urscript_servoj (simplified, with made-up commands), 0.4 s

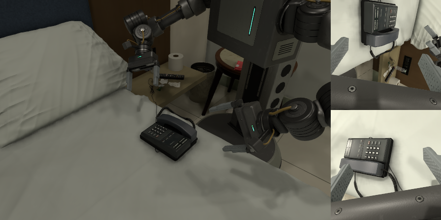R joints 54 26 -46 116 -70 -29 -65, 535 -23 351, 39 68 -62, 64 -68 -36, 110. L joints 74 86 -88 124 -28 17 -34, 441 325 361, 37 -74 -56, 7 -57 81, 110. Torso joints 504. Camera 807 685 797, -37 -71 -60, -88 47 -1
right: servoj([0.9407, 0.4607, -0.8111, 2.0197, -1.2253, -0.4984, -1.1267])
right: rq_move(0)
left: servoj([1.2989, 1.5079, -1.5442, 2.1556, -0.4943, 0.2994, -0.5944])
left: rq_move(0)
set_torso([0.504])

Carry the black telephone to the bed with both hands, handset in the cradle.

halt
